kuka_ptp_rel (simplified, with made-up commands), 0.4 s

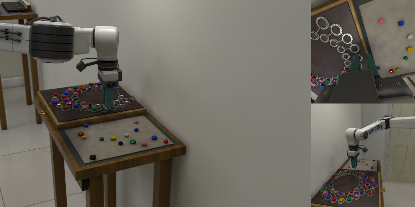R joints 65 93 -102 117 87 -78 72, 801 -133 61, 0 0 -100, -35 -94 0, 21. Torso joints 499. Base. Camera 108 -1163 600, 61 69 -40, 76 -65 4

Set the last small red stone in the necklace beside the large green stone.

PTP_REL {A1 3.43, A2 -1.16, A3 -0.07, A4 -10.72, A5 0.91, A6 0.15, A7 -15.13}
SET_torso({t1 5.2})
